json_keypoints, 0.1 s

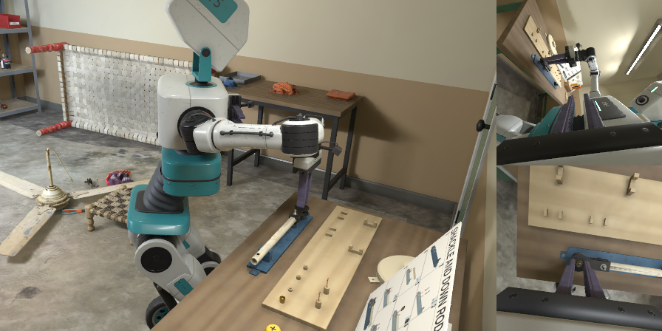R 393 -182 72, 0 0 -100, -61 -79 0, 21. L 232 149 240, 5 -100 0, -1 0 100, 24. Base. Camera -31 -1369 701, 18 91 -38, 98 -17 6
{"right": {"points": [393.1, -182.2, 191.5, 405.2, -165.8, 71.5, 380.2, -198.0, 71.5]}, "left": {"points": [225.6, 268.5, 240.2, 231.9, 148.6, 261.5, 232.2, 148.8, 217.9]}, "base": [0.0, 0.0, 0.000]}

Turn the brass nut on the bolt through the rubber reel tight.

{"right": {"points": [393.7, -182.3, 190.1, 396.3, -162.1, 70.1, 390.1, -202.3, 70.1]}, "left": {"points": [225.5, 268.8, 239.9, 231.8, 148.9, 261.3, 232.1, 149.1, 217.7]}, "base": [-0.1, 0.0, 0.000]}
